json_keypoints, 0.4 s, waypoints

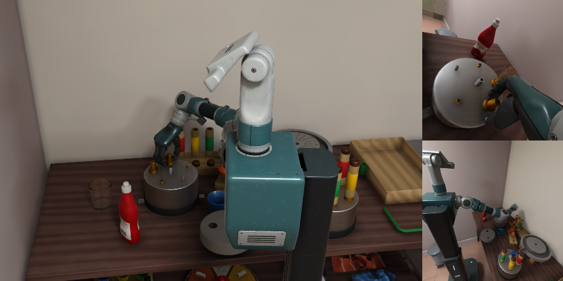R 309 -641 951, 0 0 -100, 73 68 0, 39, tips 15 20 124, 24 73 126, 6 74 125, -10 40 66, -22 39 60. Base. Camera 128 1001 2010, 1 -86 -51, -100 -2 1
{"arm": {"points": [308.8, -641.4, 1070.8, 287.2, -661.2, 950.8, 330.3, -621.0, 950.9], "thumb": [15.2, 19.6, 124.2], "index": [23.6, 73.5, 125.8], "middle": [5.9, 73.6, 125.1], "ring": [-10.0, 40.3, 66.0], "little": [-21.6, 39.2, 59.6]}, "base": [0.0, 0.0, 0.000]}

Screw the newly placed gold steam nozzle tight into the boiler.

{"arm": {"points": [309.4, -642.4, 1070.7, 300.8, -663.0, 950.7, 318.2, -621.6, 950.7], "thumb": [15.3, 26.2, 124.2], "index": [23.6, 64.9, 125.1], "middle": [5.9, 65.3, 125.1], "ring": [-10.0, 40.3, 65.5], "little": [-21.4, 39.2, 59.7]}, "base": [0.1, -0.1, -0.001]}
